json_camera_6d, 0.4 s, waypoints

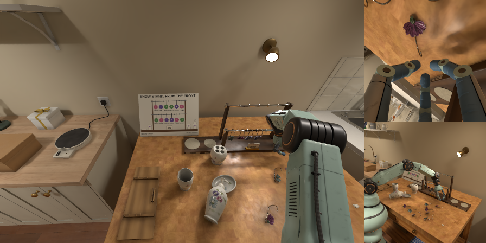R 605 181 769, 52 77 37, -11 -37 92, 19, tips 0 -18 146, 15 9 146, -15 9 147. Base. Camera 684, 0 -79 -61
{"arm": {"position": [0.605, 0.181, 0.769], "rotation": [-0.850, 0.516, 0.108, -0.105, -0.366, 0.924], "gripper": 0.019, "thumb": [0.000, -0.018, 0.146], "index": [0.015, 0.009, 0.146], "middle": [-0.015, 0.009, 0.147]}, "base": [0.000, 0.000, 0.000]}

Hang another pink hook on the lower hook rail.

{"arm": {"position": [0.638, 0.215, 0.780], "rotation": [-0.858, 0.486, 0.168, -0.011, -0.344, 0.939], "gripper": 0.019, "thumb": [0.000, -0.018, 0.146], "index": [0.015, 0.009, 0.146], "middle": [-0.015, 0.009, 0.147]}, "base": [0.000, 0.000, 0.000]}
